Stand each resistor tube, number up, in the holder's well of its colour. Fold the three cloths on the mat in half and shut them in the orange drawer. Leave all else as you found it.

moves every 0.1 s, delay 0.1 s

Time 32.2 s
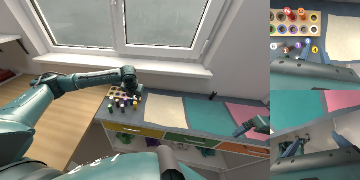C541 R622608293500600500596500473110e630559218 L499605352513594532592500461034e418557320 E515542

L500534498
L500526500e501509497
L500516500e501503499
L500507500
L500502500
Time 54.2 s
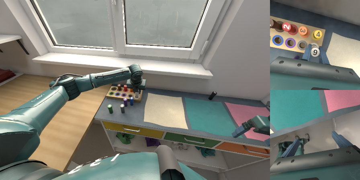C541 R622608293500600500596500473110e630559218 L502612372506594533598500482025e431561323 E515542

L500506500
L500505500
L500504500
L500504500
L499505500
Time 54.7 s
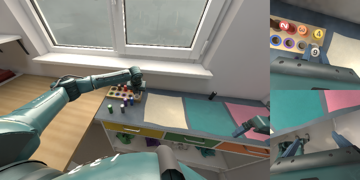C541 R622608293500600500596500473110e630559218 L502615372506594533598500482025e431562322 E515542

L499505500
L500504500
L500504500
L500504500
L500503500
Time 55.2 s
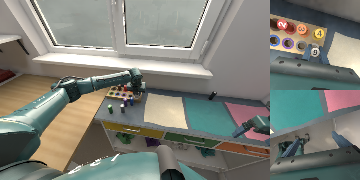C541 R622608293500600500596500473110e630559218 L502617372506594533598500482025e431563322 E515542

hold
L500500500
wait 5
L500500500500500500510
hold
hold
hold
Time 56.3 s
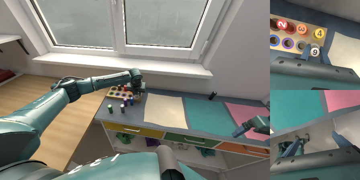C541 R622608293500600500596500473110e630559218 L502617372506594533598500482034e431564322 E515542

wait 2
L500496500
L500489500
L500478500
L500470500
L497466497
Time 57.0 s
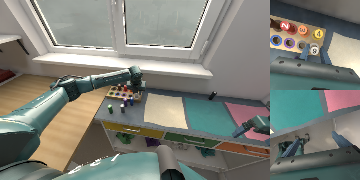C541 R622608293500600500596500473110e630559218 L502613372506594533598500482035e431562322 E515542

L493469492500500501503
L486480484
L480491476
L476499472
L476501472e470499490
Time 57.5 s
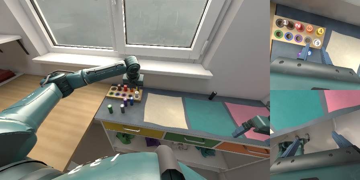C541 R622608293500600500596500473110e630559218 L497600366506594534598500482038e424557322 E515542

L476502472e471498489
L476502471e471499487
L476504471499500500503e473501486
L478509474e476502486
L484520482e483506488
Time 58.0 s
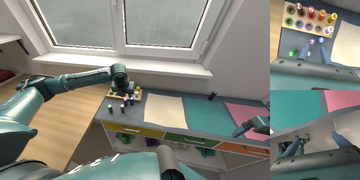C541 R622608293500600500596500473110e630559218 L484601351506594534598500482040e408557316 E515542

L491530489
L497535495
L499533498
L500525500
L500516500
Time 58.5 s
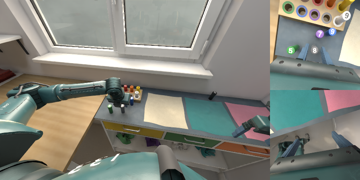C541 R622608293500600500596500473110e630559218 L480615346506594533598500482041e403563311 E515542

L500507500
hold
hold
L500500500500500500495
hold
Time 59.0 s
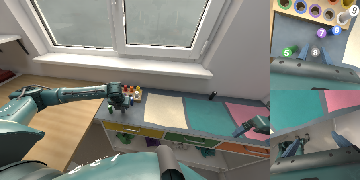C541 R622608293500600500596500473110e630559218 L480619346506594533598500482041e404564310 E515542

L500500500500500500495
hold
L500500500500500500495
hold
L500500500500500500495
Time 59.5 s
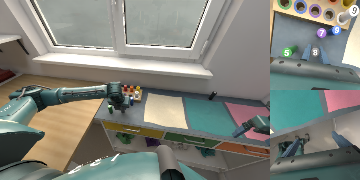C541 R622608293500600500596500473110e630559218 L480619346506594533598500482026e404564310 E515542

hold
L500500500500500500495
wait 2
L500494500
L500487500
L500475501
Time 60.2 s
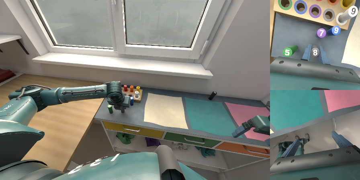C541 R622608293500600500596500473110e630559218 L480618346506594533598500482024e404564310 E515542

L500465500
L500459500e500482506
L501459502e501481507
L504464512
L509473522
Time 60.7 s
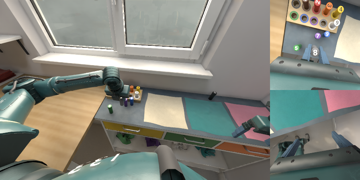C541 R622608293500600500596500473110e630559218 L480599346506594533598500482024e403557313 E515542

L513484532
L515494537
L515500540
L515502540
L514509537
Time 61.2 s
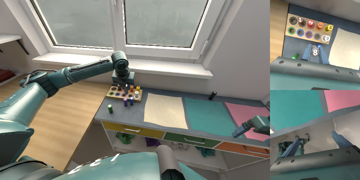C541 R622608293500600500596500473110e630559218 L487594364506594532598500482024e413554319 E515542

L512519530
L507531518e510509501
L502536506
L500531500
L500520499
